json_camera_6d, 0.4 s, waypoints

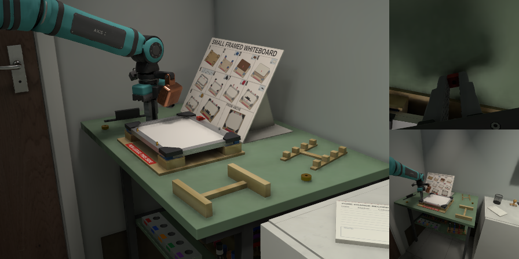R -135 -32 1464, 5 95 31, 58 -28 76, 14. Base. Camera 1258, -5 -95 -32
{"arm": {"position": [-0.135, -0.032, 1.464], "rotation": [-0.812, -0.147, 0.564, 0.581, -0.282, 0.763], "gripper": 0.014}, "base": [0.000, 0.000, 0.000]}

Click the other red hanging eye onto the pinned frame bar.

{"arm": {"position": [-0.106, -0.064, 1.425], "rotation": [-0.994, 0.012, 0.108, 0.099, -0.315, 0.944], "gripper": 0.000}, "base": [0.000, 0.000, 0.000]}
